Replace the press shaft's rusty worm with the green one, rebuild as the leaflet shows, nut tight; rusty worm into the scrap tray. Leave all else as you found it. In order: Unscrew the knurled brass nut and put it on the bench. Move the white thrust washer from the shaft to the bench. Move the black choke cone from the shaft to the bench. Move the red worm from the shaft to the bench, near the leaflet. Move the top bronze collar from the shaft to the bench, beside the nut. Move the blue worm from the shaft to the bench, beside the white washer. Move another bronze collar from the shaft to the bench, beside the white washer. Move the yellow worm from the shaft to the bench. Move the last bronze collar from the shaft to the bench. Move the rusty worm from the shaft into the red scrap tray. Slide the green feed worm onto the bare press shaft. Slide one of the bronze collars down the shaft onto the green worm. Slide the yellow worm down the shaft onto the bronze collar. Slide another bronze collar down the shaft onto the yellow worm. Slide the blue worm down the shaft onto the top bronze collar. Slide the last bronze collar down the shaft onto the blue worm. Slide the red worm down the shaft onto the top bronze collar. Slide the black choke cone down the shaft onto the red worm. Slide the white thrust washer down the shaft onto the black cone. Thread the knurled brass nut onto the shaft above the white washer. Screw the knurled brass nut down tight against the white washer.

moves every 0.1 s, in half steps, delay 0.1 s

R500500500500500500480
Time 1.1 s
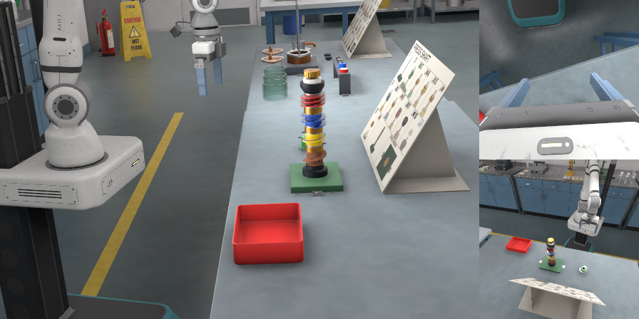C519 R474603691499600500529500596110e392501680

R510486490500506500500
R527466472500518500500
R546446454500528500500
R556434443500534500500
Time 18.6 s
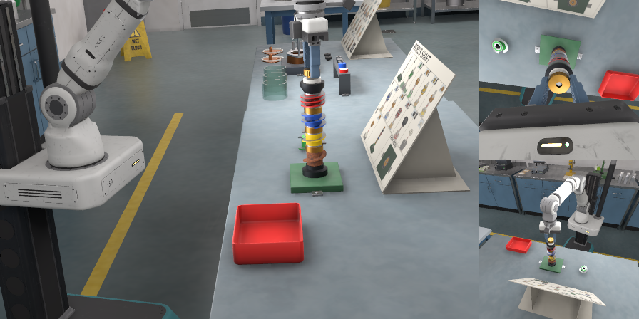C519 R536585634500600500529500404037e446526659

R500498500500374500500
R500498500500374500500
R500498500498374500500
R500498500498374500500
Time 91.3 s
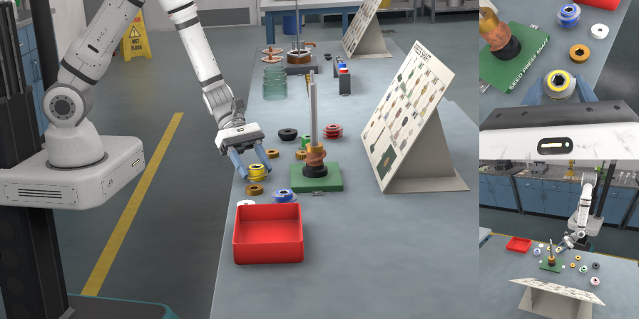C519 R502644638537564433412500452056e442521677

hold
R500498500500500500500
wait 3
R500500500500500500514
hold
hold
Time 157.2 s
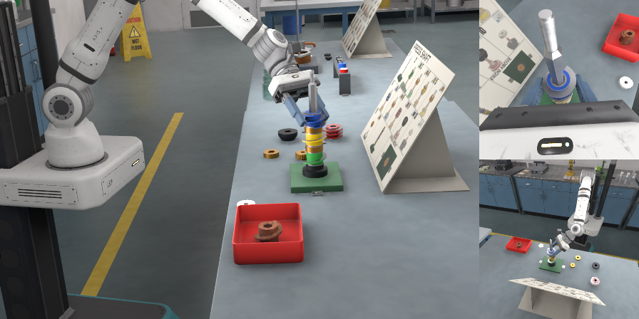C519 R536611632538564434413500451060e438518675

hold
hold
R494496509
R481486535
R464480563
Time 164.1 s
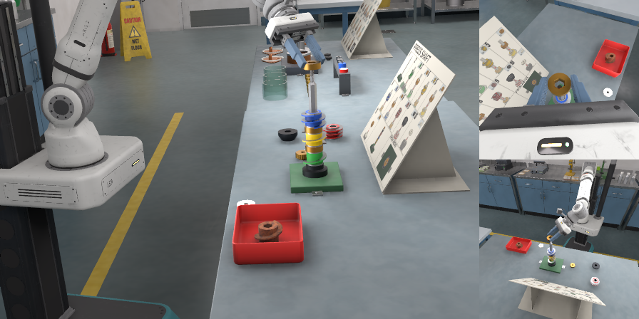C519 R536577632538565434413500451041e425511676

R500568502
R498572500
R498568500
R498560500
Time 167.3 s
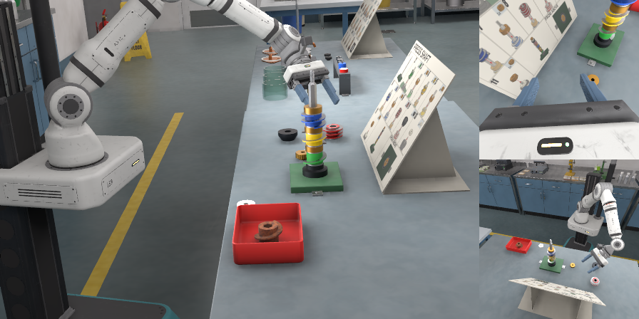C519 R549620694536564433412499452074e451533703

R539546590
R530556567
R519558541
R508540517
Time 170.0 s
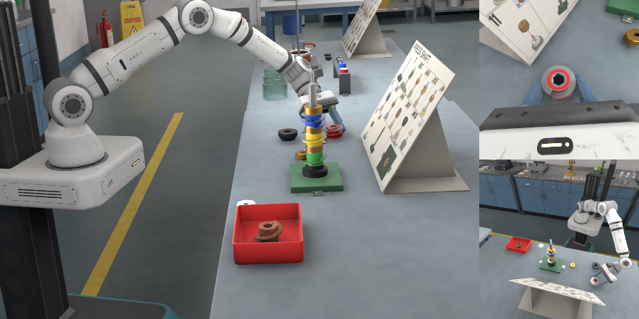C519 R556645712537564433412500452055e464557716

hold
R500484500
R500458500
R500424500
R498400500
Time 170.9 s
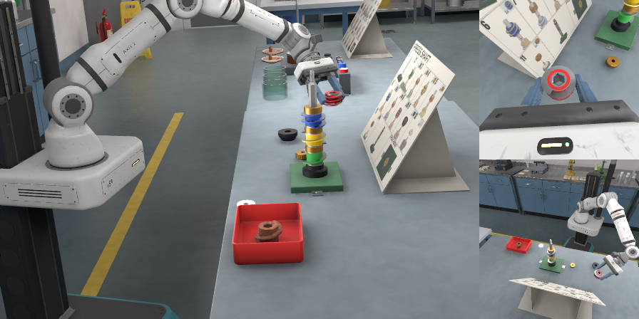C519 R556618712537565433413500452055e457545713

R496386491
R494388483
R492392471
R487398458
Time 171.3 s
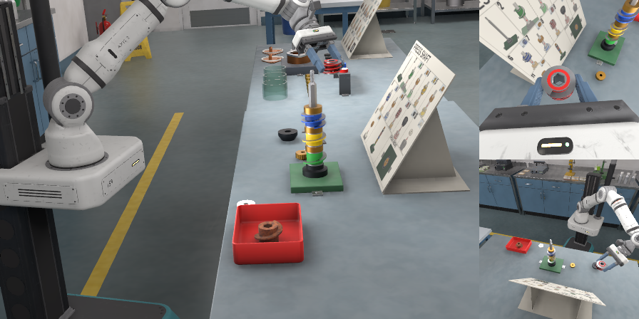C519 R556598710537565433413500452055e452537710

R484406442
R481418428
R478436415
R474450405
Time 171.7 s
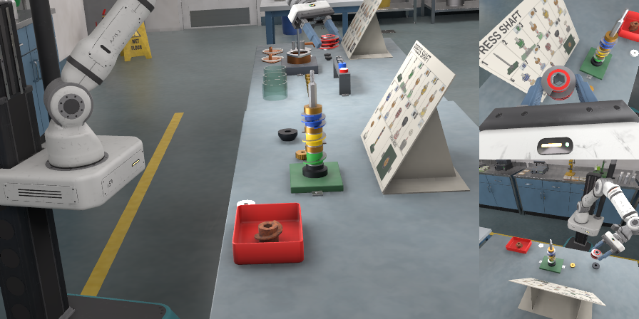C519 R553578697537565433413500451055e446528703

R471464400500498498500
R470476396
R470488394
R472498394
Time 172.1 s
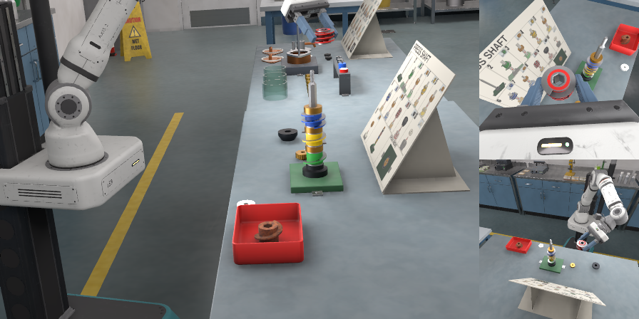C519 R548572678538565434413500451055e436518693

R472500395
R470500394
R470500394
R470500394
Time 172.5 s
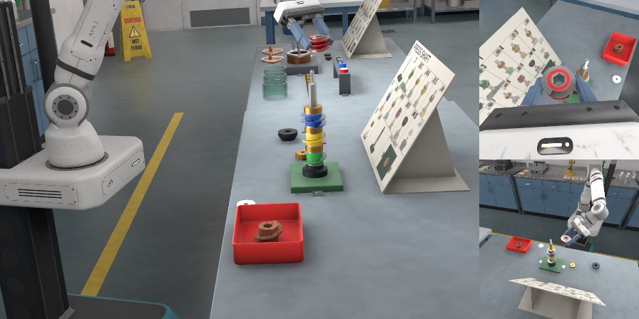C519 R542572653538565434413500451055e429513684

R473500401
R476500415
R481500441
R490498473
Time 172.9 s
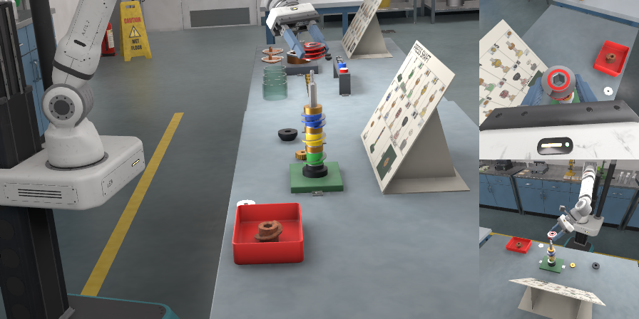C519 R537573636538565434413501451055e425510677

R497496495
hold
hold
R500516500
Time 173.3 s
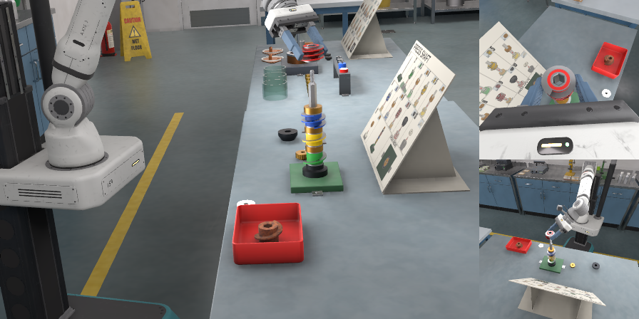C519 R536573632538565434413500451055e424510676

R500534500
R500548500
R498550500
R498556502
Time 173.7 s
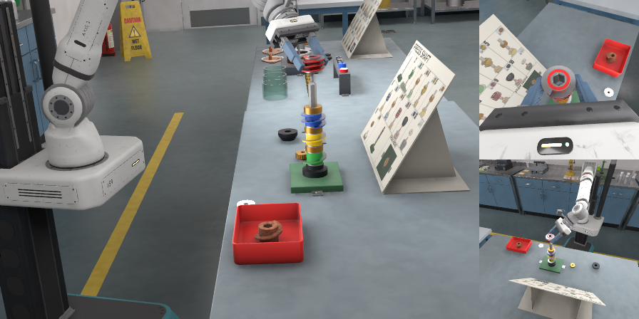C519 R536580632538565434413500451055e425511676

R498562502
R498564500
R500562500
R500550500
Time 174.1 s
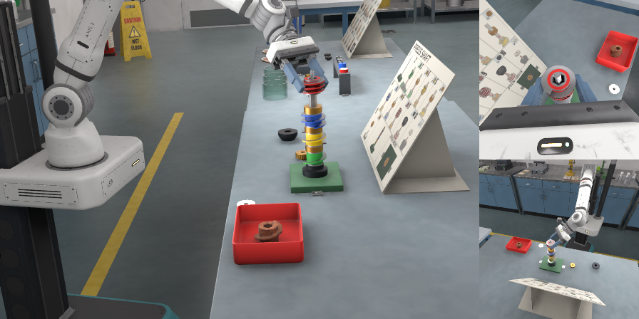C519 R536593632538565434413500451055e430513675

R500536500
R500518500
hold
hold
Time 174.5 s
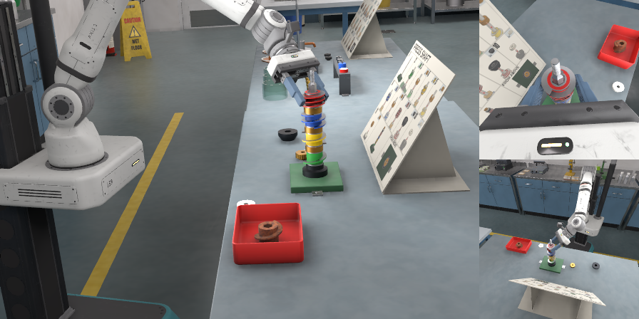C519 R536599632538564433413500451055e433515675

R500502498500500502519
hold
hold
hold
hold
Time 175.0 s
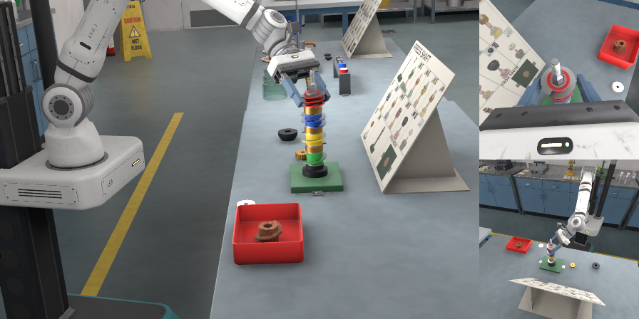C519 R536600632537564433413500451068e433515675

hold
R493494514
R478484539
R465478567
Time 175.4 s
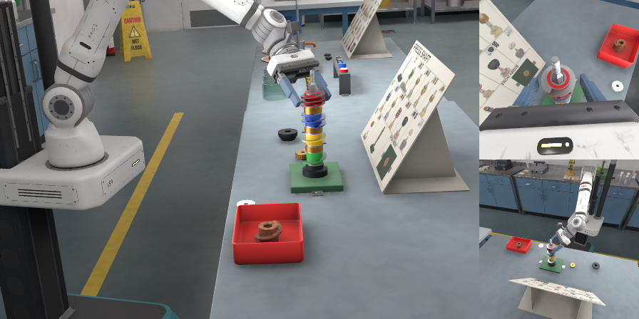C519 R535599634537565434413500451074e433515675

R461482588
R469500598
R480524602
R491542602
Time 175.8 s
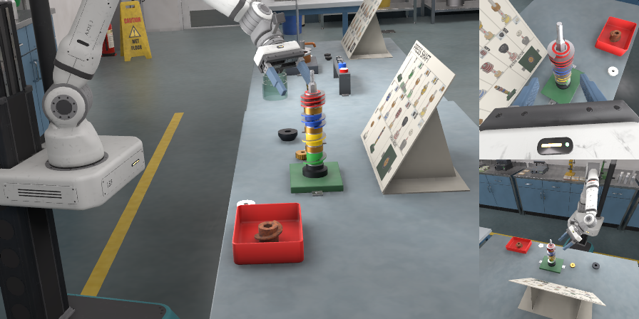C519 R528597652538564433413500451074e426511681

R496550601
R496550601
R495550601
R496548601
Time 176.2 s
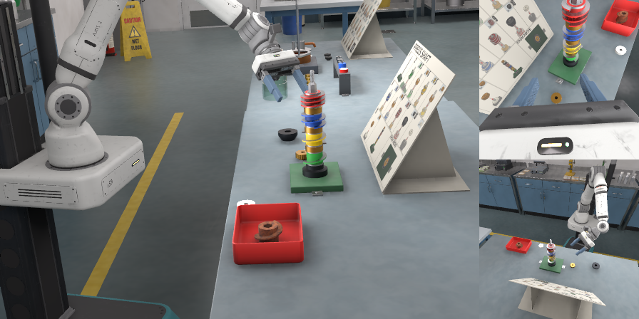C519 R527606670538564433413500451074e431514690

R496548599502502500500
R496550599
R496550599
R496550601
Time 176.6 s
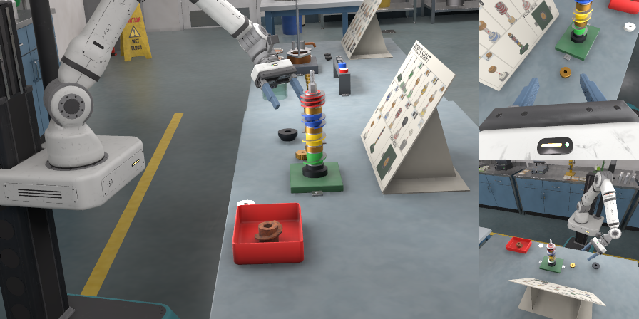C519 R526616691537565433412500452074e436520701

R496552599
R497556582
R497562556
R500552529
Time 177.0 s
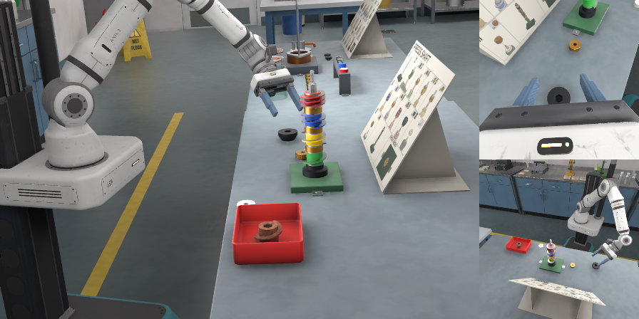C519 R525627710537564433412500452074e442528713

R500528510
hold
hold
hold
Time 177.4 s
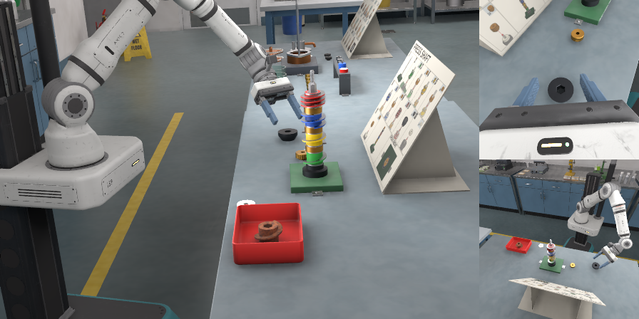C519 R525634714537565433413500452074e444533716

R500520500
R500542500
R500556500
R500552500
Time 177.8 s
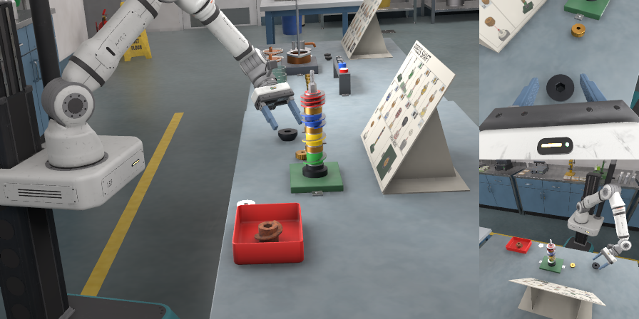C519 R525638714537565433413500452074e446534717

R498532498
hold
hold
hold
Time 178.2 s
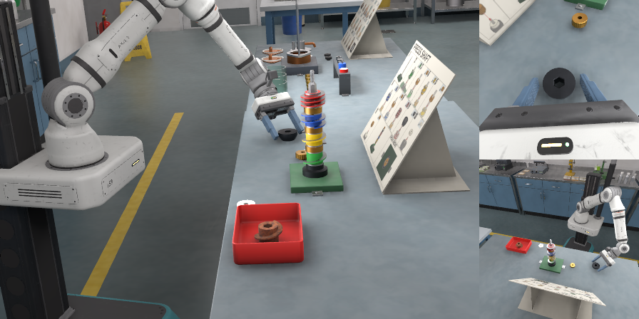C519 R525645714537565433413500452074e449538719

R500500500500500500469
R500500500
hold
hold
hold
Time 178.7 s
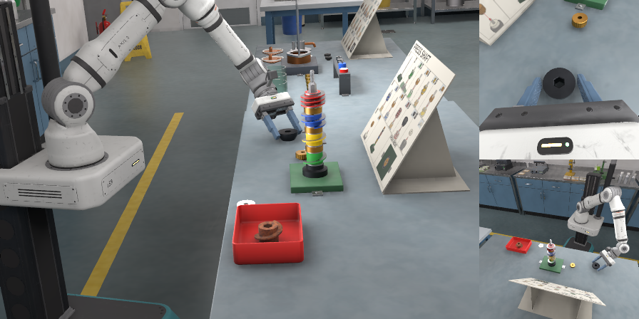C519 R525645714537565433413500452060e449538719

hold
R500494500
R500468500
R500434500
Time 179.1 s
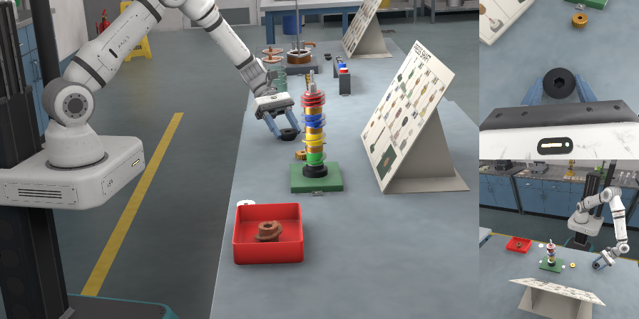C519 R525644714537565433413500451056e449538719

R498402500
R498386500
R500378500
R500376498
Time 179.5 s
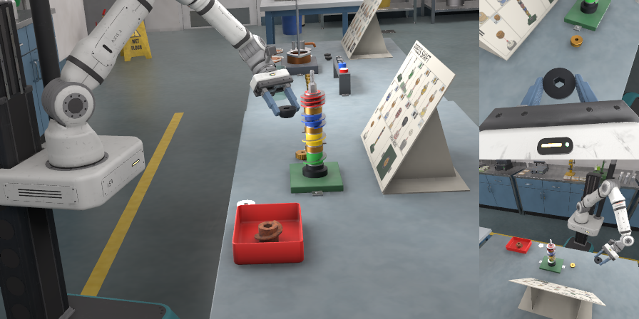C519 R525624714537565434413500451056e442529715

R501378494
R501380487
R503382477
R504386462
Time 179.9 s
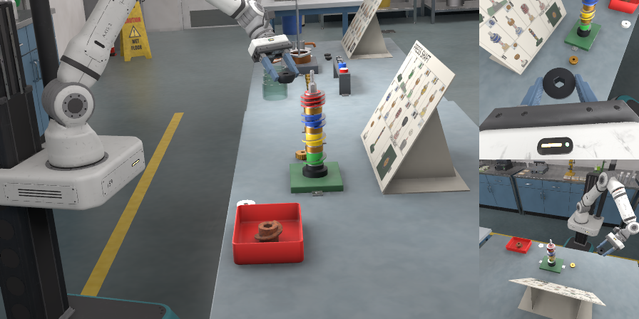C519 R525600712537565434413500451056e433520709

R507396445
R510406429
R512424412
R511442398
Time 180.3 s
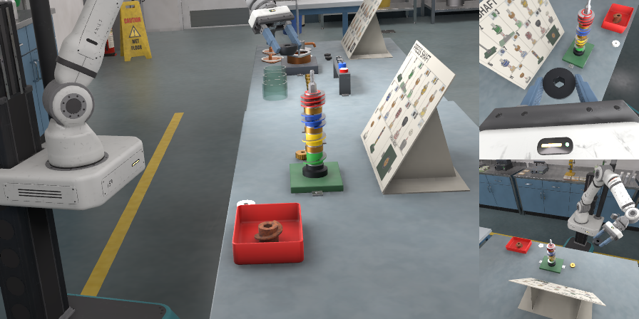C519 R527579700537565434413500452056e426514700

R514462389
R515474385
R515486385
R514494383
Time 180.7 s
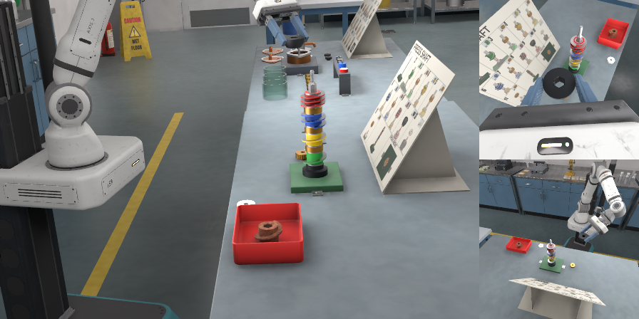C519 R530572677537565434413500452056e422510691

R514500383
R514502383
R514502383
R515502385498498498500
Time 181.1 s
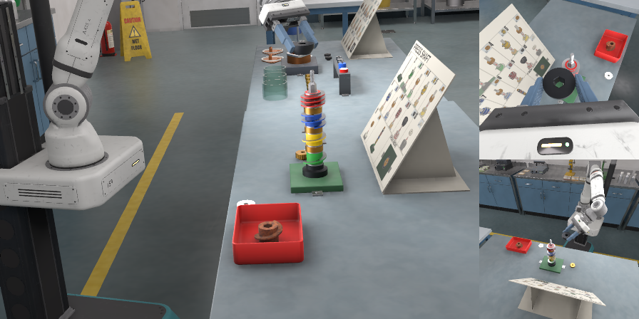C519 R534573653537565434413500452056e422509683

R513502397
R511500416
R506498452
R503498483
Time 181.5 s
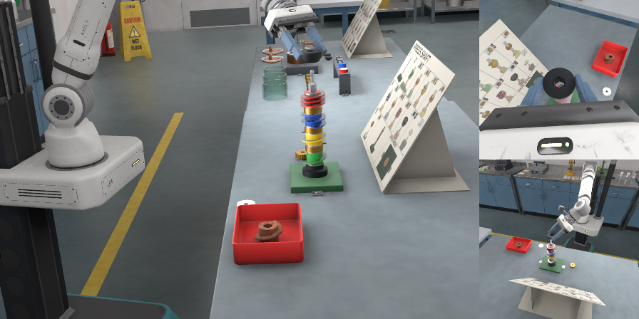C519 R536573633538565434413500451056e424510676

R500498500
hold
hold
hold
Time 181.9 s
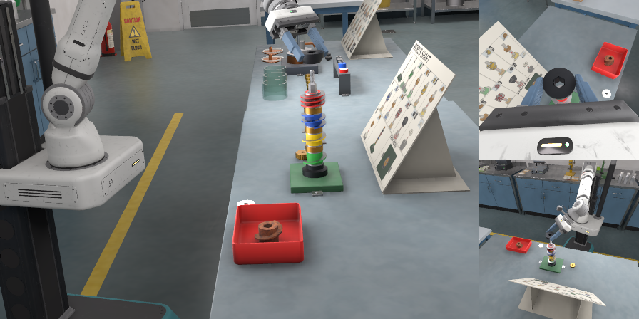C519 R537573632538565434413500451056e424510676

hold
R498498502
hold
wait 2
R500512500
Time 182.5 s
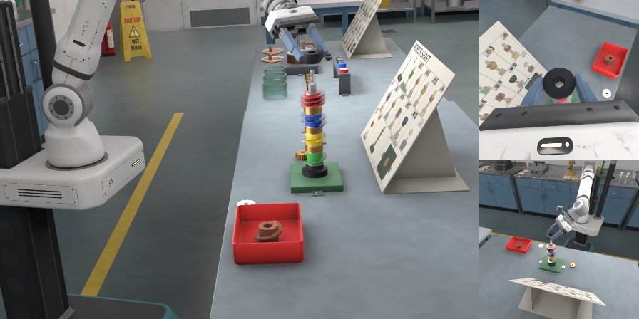C519 R537573632538565434413500451056e424510676

R498530500
R498544500
R498548500
R498548502
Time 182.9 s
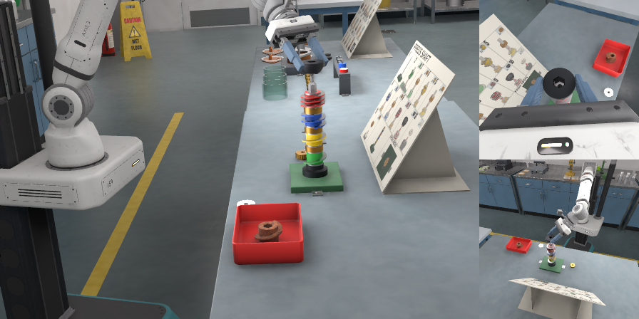C519 R536580632538564433413500451056e426511676

R500546502
R498538500
R500530500
R498516500
